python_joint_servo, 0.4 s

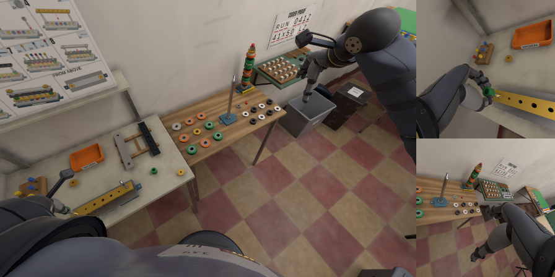R joints 66 38 -46 103 -133 97 -136, 599 -197 1188, 0 0 -100, 100 0 0, 96, tips 15 -12 123, 21 106 124, 4 106 125, -13 107 122, -28 104 102. L joints -46 9 43 134 3 -80 60, 159 518 922, 1 0 -100, -13 -99 0, 17, tips 15 -30 124, 24 -62 125, 6 -63 125, -10 -43 56, -22 -42 51. Torso joints 820. Base. Camera 121 13 1520, 57 10 -82, 18 -98 0
right.servo_j([1.160, 0.662, -0.798, 1.798, -2.322, 1.687, -2.376])
right.gripper.move(0.096)
right.move_thumb(0.015, -0.012, 0.123)
right.move_index(0.021, 0.106, 0.124)
right.move_middle(0.004, 0.106, 0.125)
right.move_ring(-0.013, 0.107, 0.122)
right.move_little(-0.028, 0.104, 0.102)
left.servo_j([-0.797, 0.152, 0.754, 2.346, 0.059, -1.397, 1.053])
left.gripper.move(0.017)
left.move_thumb(0.015, -0.030, 0.124)
left.move_index(0.024, -0.062, 0.125)
left.move_middle(0.006, -0.063, 0.125)
left.move_ring(-0.010, -0.043, 0.056)
left.move_little(-0.022, -0.042, 0.051)
torso.move(0.820)
base.move(0.000, 0.000, 0.000)

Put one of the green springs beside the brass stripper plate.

right.servo_j([1.158, 0.661, -0.799, 1.798, -2.323, 1.686, -2.375])
left.servo_j([-0.809, 0.157, 0.667, 2.240, -0.008, -1.283, 1.127])
left.gripper.move(0.003)
left.move_thumb(0.016, -0.040, 0.121)
left.move_index(0.023, -0.056, 0.123)
left.move_middle(0.006, -0.059, 0.123)
left.move_ring(-0.011, -0.042, 0.056)
left.move_little(-0.021, -0.042, 0.051)
